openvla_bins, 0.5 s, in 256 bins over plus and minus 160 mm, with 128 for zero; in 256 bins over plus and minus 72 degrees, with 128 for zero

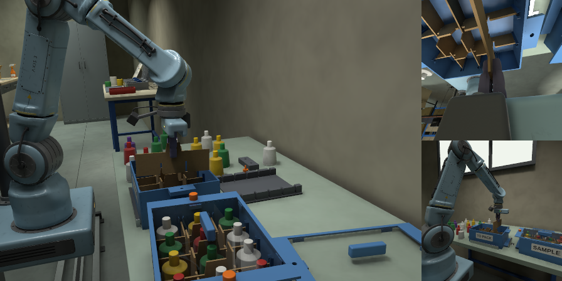R -94 27 873, 0 97 24, 29 23 -93, 2. Base. Camera 401, -4 -97 -25

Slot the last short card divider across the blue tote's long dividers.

130 138 131 128 128 127 0 128 128 128
